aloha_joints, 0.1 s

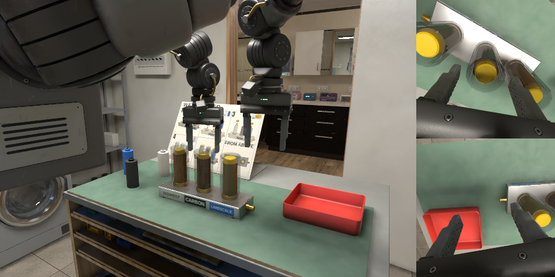R joints 115 29 -115 110 -71 16 148, 504 -215 236, 1 1 -100, -35 94 0, 72. L joints 116 -8 -130 90 -46 26 -145, 518 2 183, 0 0 -100, -45 89 1, 72. Torso joints 804. Base. Camera -55 -561 402, 71 67 -23, 69 -73 -1
[2.021, -0.135, -2.276, 1.565, -0.805, 0.455, -2.527, 0.65, 2.001, 0.504, -2.001, 1.912, -1.238, 0.277, 2.583, 0.65, 0.804, 0.000, 0.000, 0.000]

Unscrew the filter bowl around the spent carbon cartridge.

[1.939, -0.145, -2.290, 1.545, -0.806, 0.383, -2.535, 0.65, 2.004, 0.506, -2.000, 1.917, -1.239, 0.278, 2.586, 0.65, 0.803, 0.000, 0.000, 0.000]
